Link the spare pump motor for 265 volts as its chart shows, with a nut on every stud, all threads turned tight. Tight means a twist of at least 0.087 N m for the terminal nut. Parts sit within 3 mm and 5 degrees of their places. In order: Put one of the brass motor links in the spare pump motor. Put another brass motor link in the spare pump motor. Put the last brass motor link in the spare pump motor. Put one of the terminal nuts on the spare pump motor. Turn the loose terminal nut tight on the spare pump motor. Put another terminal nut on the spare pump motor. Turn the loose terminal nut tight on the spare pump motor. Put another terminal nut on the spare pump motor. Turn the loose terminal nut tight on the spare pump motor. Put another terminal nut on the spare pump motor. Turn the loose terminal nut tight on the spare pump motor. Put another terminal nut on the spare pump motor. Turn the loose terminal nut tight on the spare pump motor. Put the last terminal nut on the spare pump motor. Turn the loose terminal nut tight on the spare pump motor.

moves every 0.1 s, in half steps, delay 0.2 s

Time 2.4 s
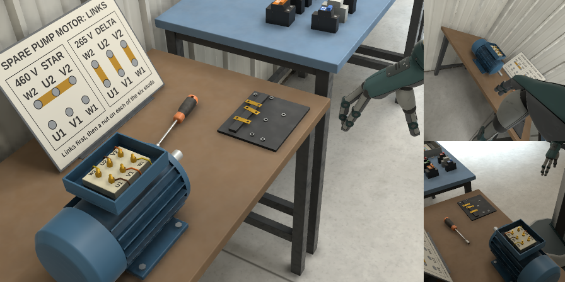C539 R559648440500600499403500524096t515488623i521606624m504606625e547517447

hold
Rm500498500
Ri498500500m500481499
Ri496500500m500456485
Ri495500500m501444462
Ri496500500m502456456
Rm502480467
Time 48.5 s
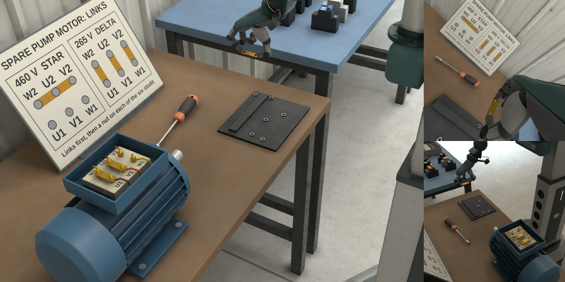C539 R506668544500600500417500557026t516518607i517575608m506544565e570542505

R487462482499496497500
R490482488500496500500
hold
hold
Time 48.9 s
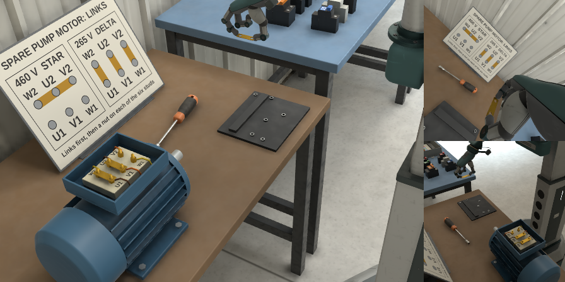C539 R504656541500600500416500554026t516518607i517575608m506544565e574533500

hold
B498500500
B492500500
B483500500
B473500500
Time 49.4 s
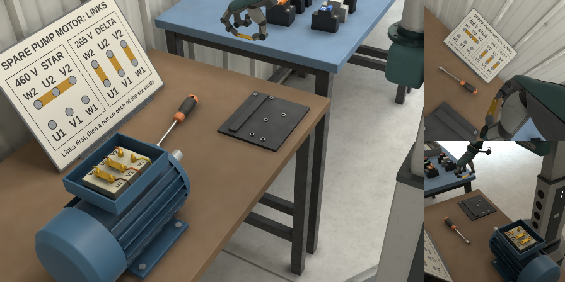C539 R504656540500600501416500554026t516518607i517575608m506544565e574533499

B464500500
R499500497 B457500500
B451500500
B445500500
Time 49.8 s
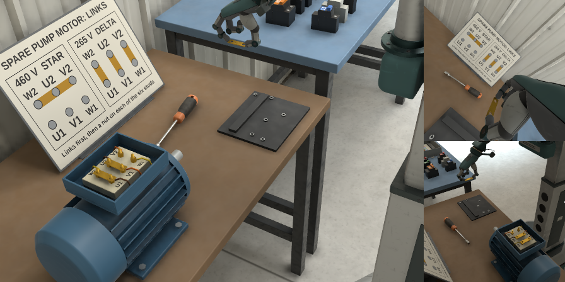C539 R498656531500600501416500554026t516518607i517575608m506544565e568533490

B439500500
B435500499
B432500499
B432500500
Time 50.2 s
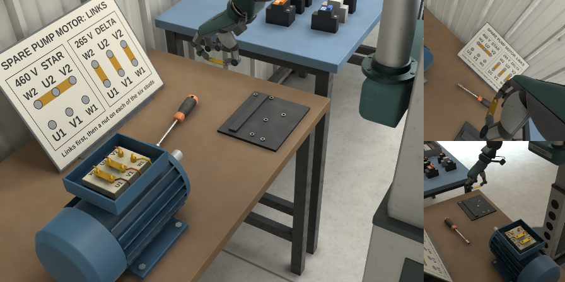C539 R485656511500600501416500554026t516518607i517575608m506544565e555533470

B431500500
B432500500
B434500500
B438500500
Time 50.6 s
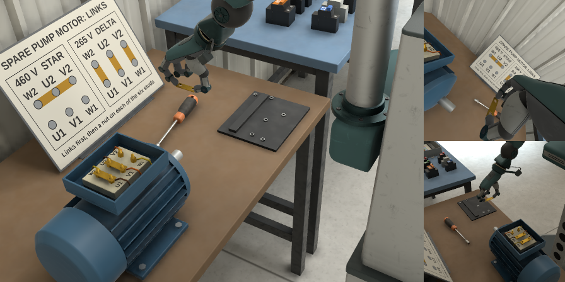C539 R468656486500600501416500554026t516518607i517575608m506544565e539533445

B442500500
B448500500
B455500500
B462500500
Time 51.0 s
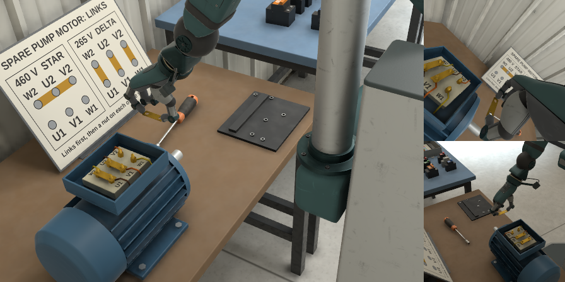C539 R453656463500600501416500554026t516518607i517575608m506544565e524533422

B470500499
B479500499
B488500500
hold
